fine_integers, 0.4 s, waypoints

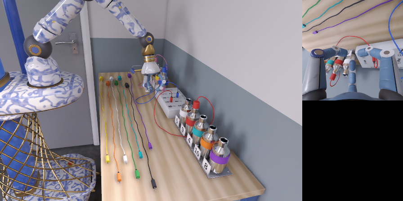R 574 -133 145, 11 -29 -95, 79 61 -9, 27, tips 0 -22 133, 19 11 132, -19 11 133. Base. Camera 320 -973 559, 25 85 -47, 97 -25 6
57426,-13284,14540,12570,26060,-3129,2742,0,-2184,13288,1872,1071,13243,-1899,1055,13252,0,0,0

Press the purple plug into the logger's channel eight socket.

53506,-24265,12270,7955,28380,-6342,2802,0,-2179,13289,1864,1066,13265,-1939,1067,13270,3,1,-2
